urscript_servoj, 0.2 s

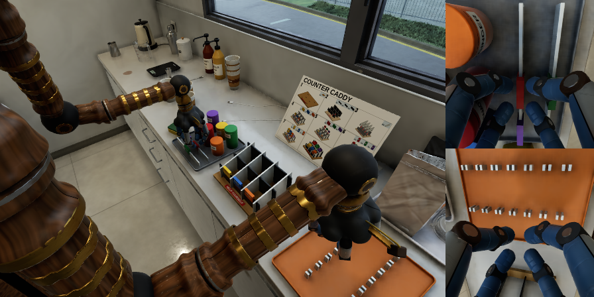R joints -27 -5 38 118 7 -100 -144, 549 -330 1056, 25 2 -97, -68 71 -16, 25, tips 0 -23 179, 22 0 178, 0 22 178, -23 0 178. L joints -73 -22 71 99 21 -88 49, 504 385 914, 5 0 -100, -70 -71 -3, 31, tips 0 25 179, 25 0 179, 0 -26 179, -25 0 179. Torso joints 668. Base. Camera 174 -486 1641, 36 67 -65, 84 -54 -9
servoj([-0.4631, -0.0807, 0.6634, 2.0614, 0.1209, -1.7459, -2.5079]) # right
rq_move(222) # right
set_thumb([0.000, -0.023, 0.179]) # right
set_index([0.022, 0.000, 0.178]) # right
set_middle([0.000, 0.022, 0.178]) # right
set_ring([-0.023, 0.000, 0.178]) # right
servoj([-1.2768, -0.3840, 1.2383, 1.7294, 0.3615, -1.5415, 0.8595]) # left
rq_move(214) # left
set_thumb([0.000, 0.025, 0.179]) # left
set_index([0.025, 0.000, 0.179]) # left
set_middle([0.000, -0.026, 0.179]) # left
set_ring([-0.025, 0.000, 0.179]) # left
set_torso([0.668])
set_base([0.000, 0.000, 0.0000])

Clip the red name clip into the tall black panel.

rq_move(223) # right
set_thumb([0.000, -0.023, 0.178]) # right
set_ring([-0.022, 0.000, 0.178]) # right
servoj([-1.2708, -0.3780, 1.2291, 1.7026, 0.3531, -1.5112, 0.8552]) # left
set_thumb([0.000, 0.026, 0.179]) # left
